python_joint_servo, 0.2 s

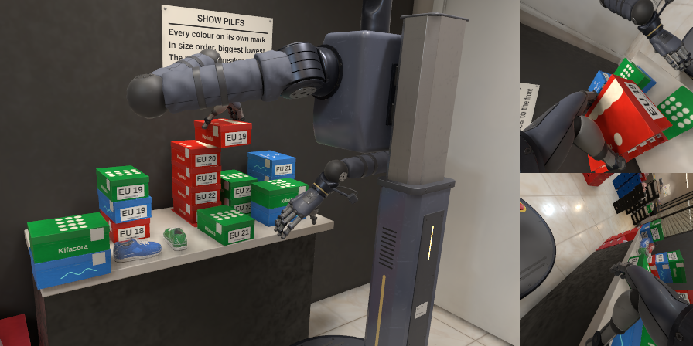R joints 25 34 -88 119 8 -51 -11, 274 10 25, 40 -4 -91, -9 99 -9, 96, tips 15 -25 115, 21 119 116, 4 120 117, -13 120 113, -27 112 96. L joints 62 64 -54 126 86 -67 -39, 461 186 339, 40 10 -91, -4 100 9, 96, tips 15 14 121, 21 -111 120, 5 -109 124, -12 -108 121, -28 -104 103. Torso joints 654. Base. Camera -664 855 508, 78 -57 -23, -58 -81 4
right.servo_j([0.432, 0.587, -1.536, 2.074, 0.147, -0.895, -0.188])
right.gripper.move(0.096)
right.move_thumb(0.015, -0.025, 0.115)
right.move_index(0.021, 0.119, 0.116)
right.move_middle(0.004, 0.120, 0.117)
right.move_ring(-0.013, 0.120, 0.113)
right.move_little(-0.027, 0.112, 0.096)
left.servo_j([1.089, 1.115, -0.948, 2.200, 1.493, -1.163, -0.679])
left.gripper.move(0.096)
left.move_thumb(0.015, 0.014, 0.121)
left.move_index(0.021, -0.111, 0.120)
left.move_middle(0.005, -0.109, 0.124)
left.move_ring(-0.012, -0.108, 0.121)
left.move_little(-0.028, -0.104, 0.103)
torso.move(0.654)
base.move(0.000, 0.000, 0.000)

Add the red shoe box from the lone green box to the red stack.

right.gripper.move(0.095)
right.move_little(-0.028, 0.115, 0.094)
left.servo_j([1.133, 1.012, -0.951, 2.015, 1.517, -1.211, -0.800])
left.gripper.move(0.094)
left.move_thumb(0.011, 0.003, 0.123)
left.move_index(0.022, -0.103, 0.123)
left.move_middle(0.005, -0.100, 0.125)
left.move_ring(-0.012, -0.100, 0.123)
